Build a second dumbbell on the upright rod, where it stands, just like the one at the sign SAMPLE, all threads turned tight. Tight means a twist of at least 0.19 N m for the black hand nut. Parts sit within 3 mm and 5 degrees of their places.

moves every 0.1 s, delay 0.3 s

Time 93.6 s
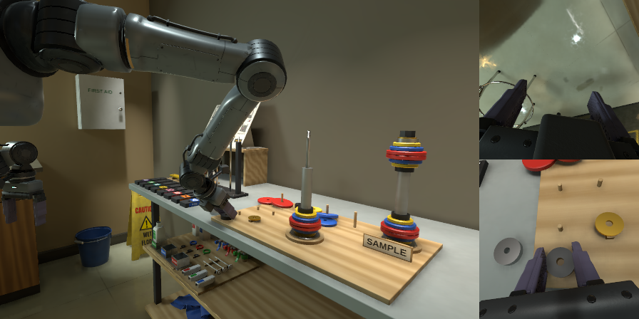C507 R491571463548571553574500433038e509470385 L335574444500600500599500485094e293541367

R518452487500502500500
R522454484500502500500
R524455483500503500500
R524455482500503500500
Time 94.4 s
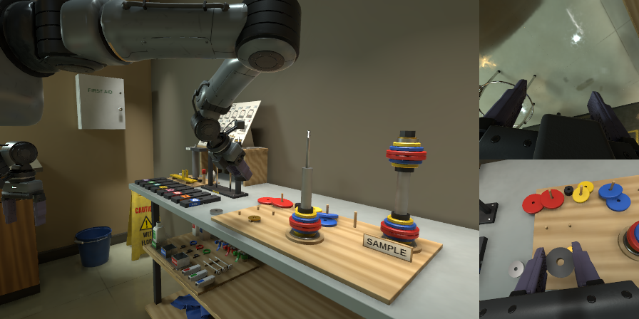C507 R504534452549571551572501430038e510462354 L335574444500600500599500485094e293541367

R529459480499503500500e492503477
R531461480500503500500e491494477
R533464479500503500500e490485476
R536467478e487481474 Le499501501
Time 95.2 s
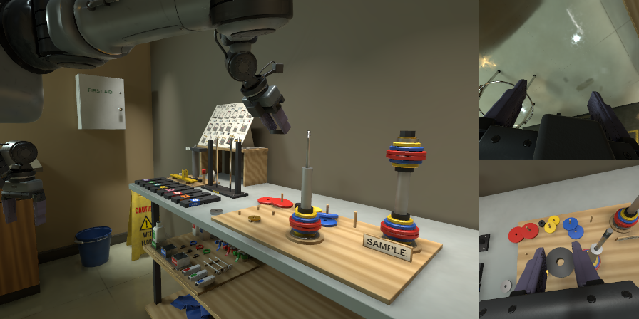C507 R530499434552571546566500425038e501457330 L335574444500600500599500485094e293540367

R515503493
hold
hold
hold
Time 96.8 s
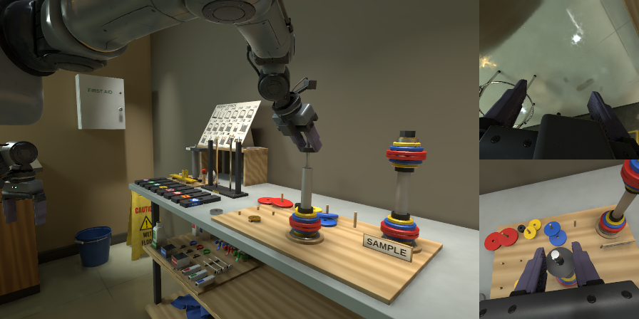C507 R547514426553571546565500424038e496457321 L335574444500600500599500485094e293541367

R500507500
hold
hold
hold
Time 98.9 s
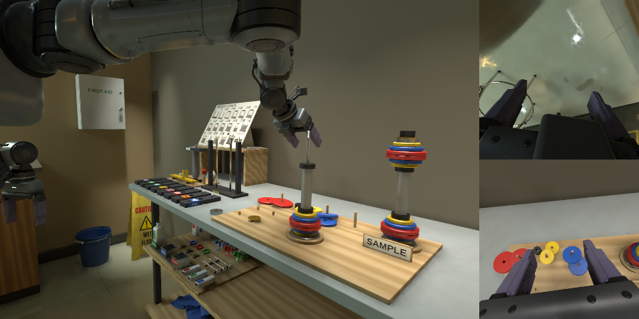C507 R553513458558564550569492428070e508458347 L335574444500600500599500485094e293542367

R503543523501498496500
R504544520501498496500
R504544518500498496500
R504543517500499497500
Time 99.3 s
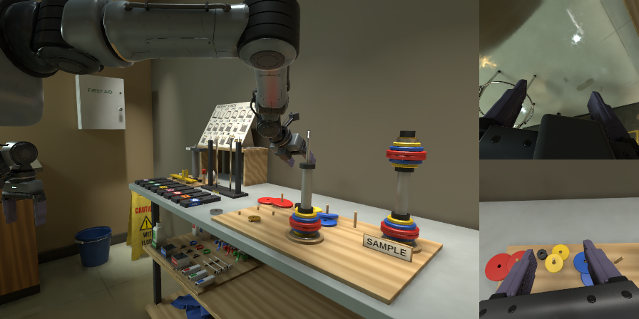C507 R553530471560560552572487431070e511461359 L335574444500600500599500485094e293542367

R502535514e498512527
R501525509
R502513504
hold
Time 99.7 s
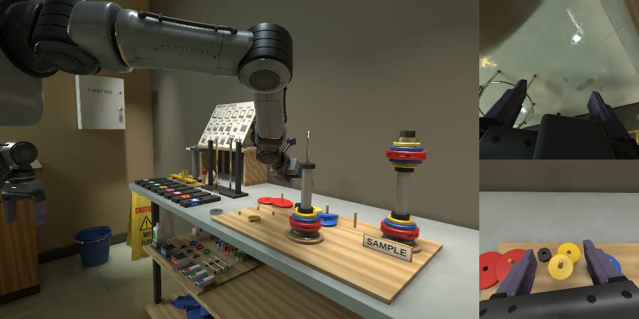C507 R555551480562557554572484433070e510469376 L335574444500600500599500485094e293541367

hold
hold
R502510501
R505520501500499499500
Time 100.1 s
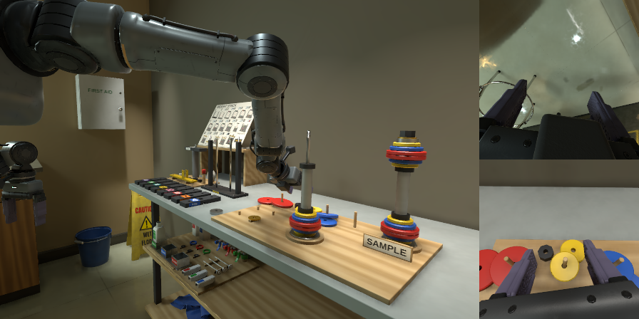C507 R555554481562557554572484433070e510470378 L335574444500600500599500485094e293541367

R506526500
R506526500
R505521500501500500500
R504515501
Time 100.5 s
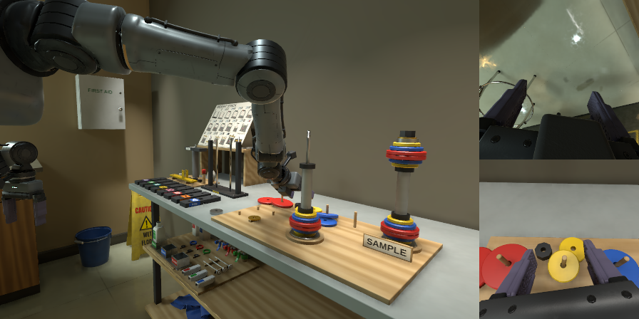C507 R557561481562557554573484433070e509474382 L335574444500600500599500485094e293541367

R502508500
hold
hold
R500500500500500500460
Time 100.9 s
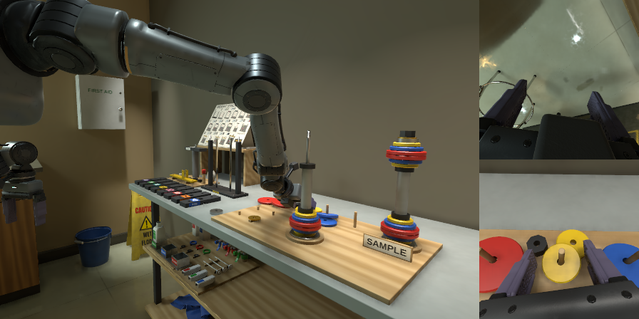C507 R559568481562556555573484433070e508477385 L335574444500600500599500485094e293541367

R500500500500500500460
R500500500500500500460
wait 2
R500500500500500500460
R500500500500500500490
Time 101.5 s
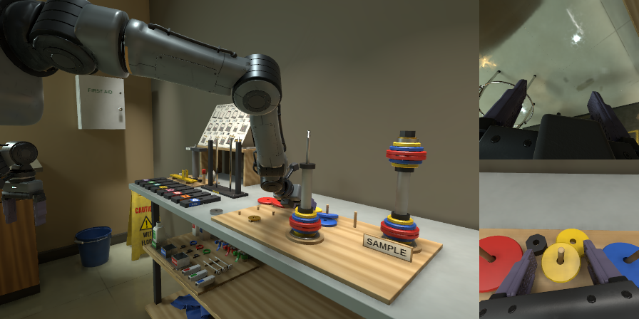C507 R559569481562556555573484433063e508477386 L335574444500600500599500485094e293541367

R500500500500500500490
R500500500500500500490
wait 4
R500488500
R500475500
R500467500
R500465499
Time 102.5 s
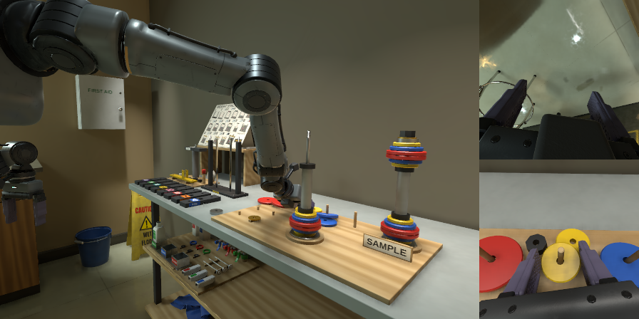C507 R559567481562556555573484433057e508476385 L335574444500600500599500485094e293541367

R499459494500501501500
R498454488500501502500
R498452481500502503500
R497453476500502504500
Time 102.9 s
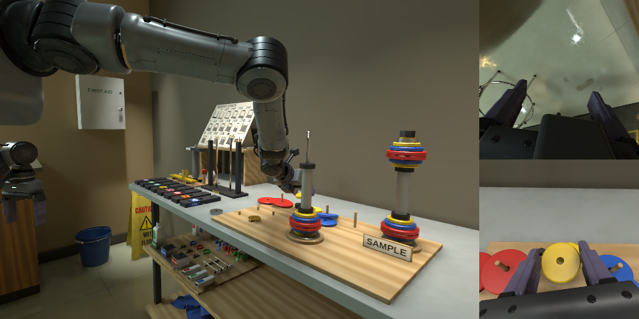C507 R558554480562556554573484433057e510471379 L335574444500600500599500485094e293541367

R495454473500502504500
R495455471500503505500
R495456470500503506500e495492466
R495457469500503506500e494495468
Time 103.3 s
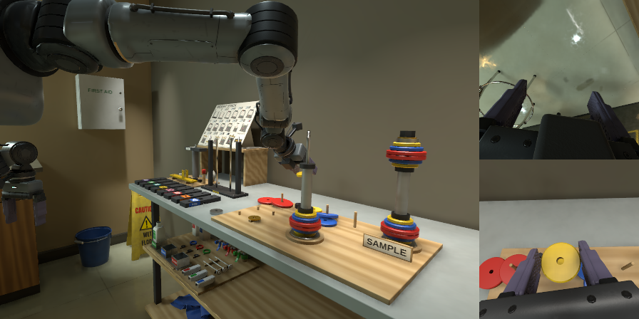C507 R557533471561559553572488431057e511463365 L335574444500600500599500485094e293541367

R494458468499504505500e494497473
R493458467499504505500e494498476
R493461465500503506500
R492465462500503505500
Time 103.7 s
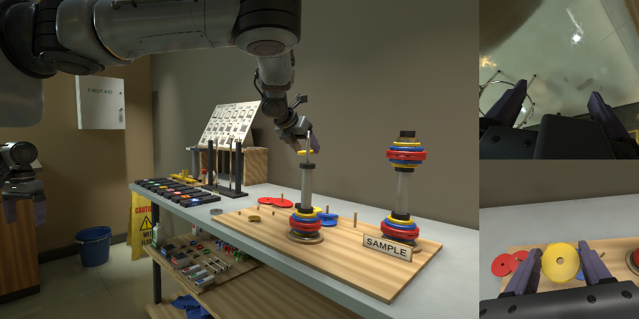C507 R554513457558564550569494428057e509459349 L335574444500600500599500485094e293542367

R491473457500502504500
R490484454500502504500e483503464
R491495460e482505467
R493503471e485505474
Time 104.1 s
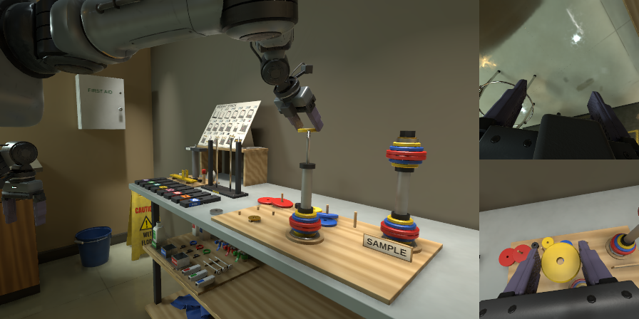C507 R550497441555568548566498425057e505458337 L335574444500600500599500485094e293542367

R497504485e492502485
hold
R500500500
hold
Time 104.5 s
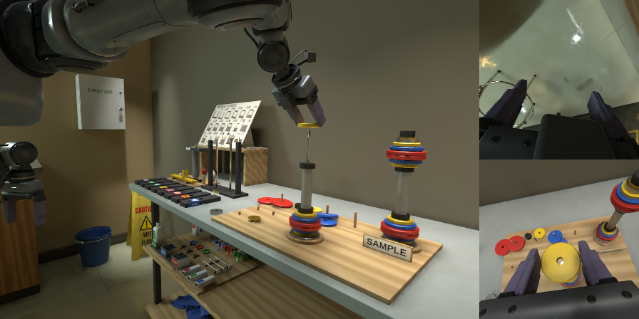C507 R547495426554570547565500424057e497459323 L335574444500600500599500485094e293542367

hold
R501501500
R501502501501500499500
R501505501
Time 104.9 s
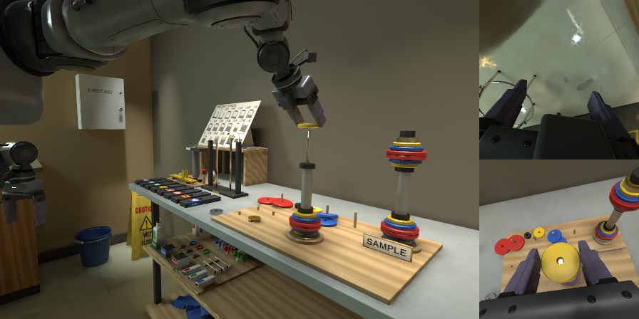C507 R547495425554570547565500424057e496459322 L335574444500600500599500485094e293541367

R500508501
R500514500
R500520500
R500528499e497506495
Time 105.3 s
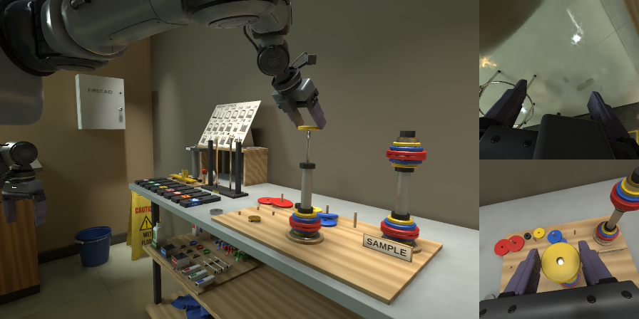C507 R547497426555569547565500424057e496459321 L335574444500600500599500485094e293541367

R500534499
R500531500
R500525500
R500517500
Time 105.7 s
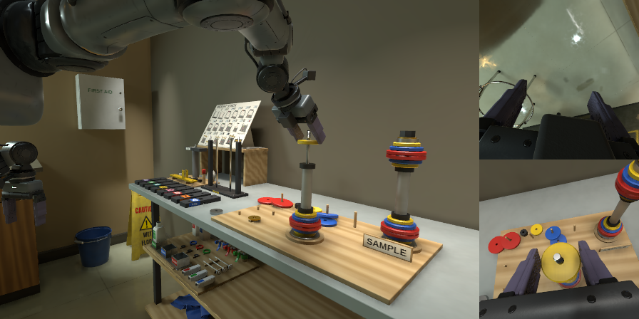C507 R547508426555569547565500424057e495460320 L335574444500600500599500485094e293541367

R500512499500500500511
R500506499
R500502500
hold
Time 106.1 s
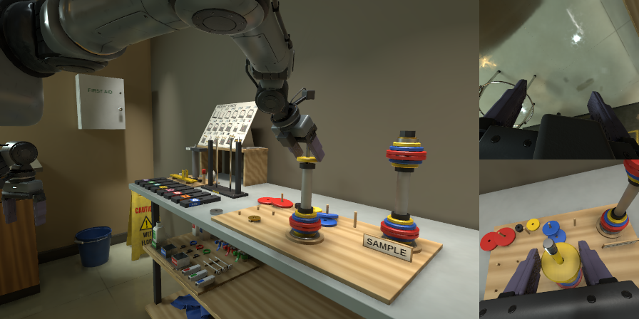C507 R547518426555569547565500424057e495461319 L335574444500600500599500485094e293541367

hold
hold
hold
hold
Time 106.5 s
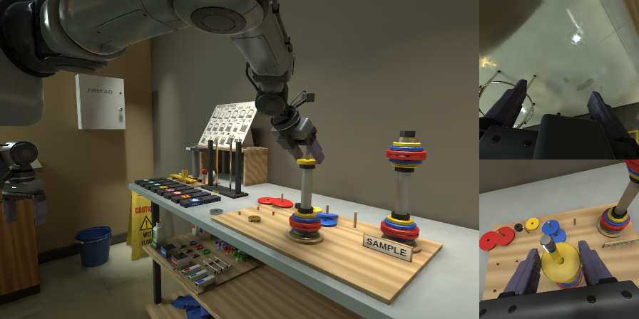C507 R547519426555569547565500424057e495461319 L335574444500600500599500485094e293541367

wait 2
R503488504e503503503
R507475509500501500516
R513469518498503500500
R518470525496506501500
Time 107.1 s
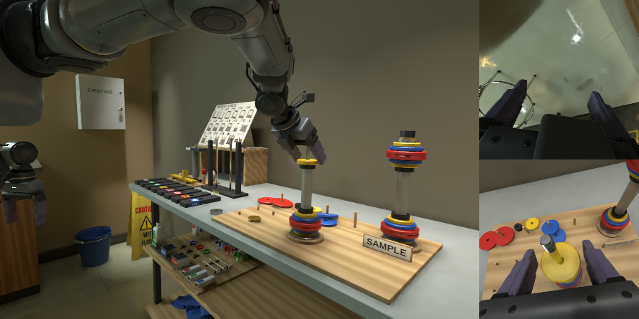C507 R547519426555569547565500424068e495461319 L335574444500600500599500485094e293541367

R522478533496507501500
R525491538495508501500
R526507537495508501500
R525519535495508501500
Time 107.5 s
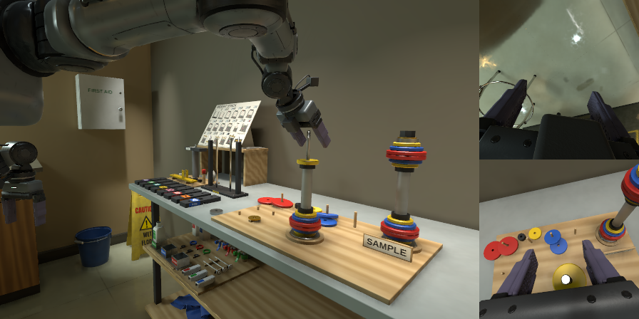C507 R553507433556571543562499421068e501459330 L335574444500600500599500485094e293541367

R523530530494509501500
R519536526494509501500
R517541521495509501500
R515545517495508501500
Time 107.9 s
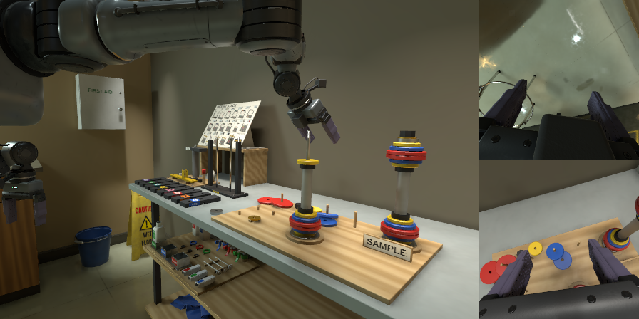C507 R564509449559575531552494415084e510458355 L335574444500600500599500485094e293541367

R512546515495507500500
R510547513496507500500e495510540
R509548510497506500500e492513537
R509546508498504500500
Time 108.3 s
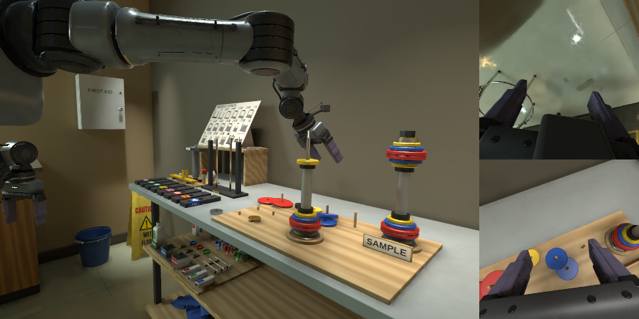C507 R572526459560578517541488409084e511462376 L335574444500600500599500485094e293541367

R507539505498502500500
R504528504
R502515502
hold
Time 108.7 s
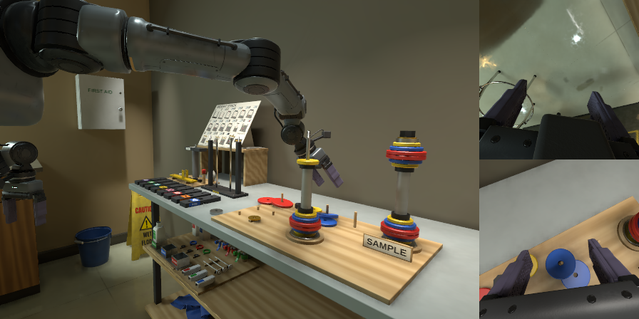C507 R576549464561579506532483407084e506470396 L335574444500600500599500485094e293541367

R501500499
hold
R500502500
R499511498
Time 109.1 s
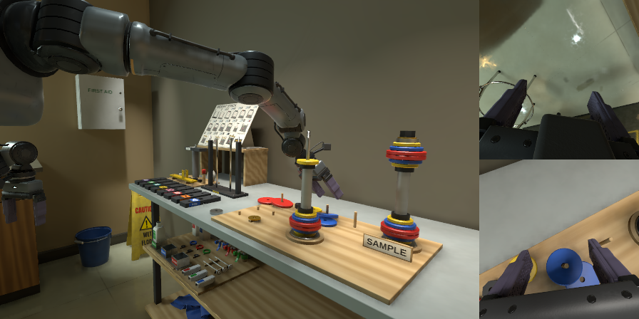C507 R577555465561579506532482407084e506472398 L335574444500600500599500485094e293541367

R498520496
R498525494500500499500
R498526494
R498522495
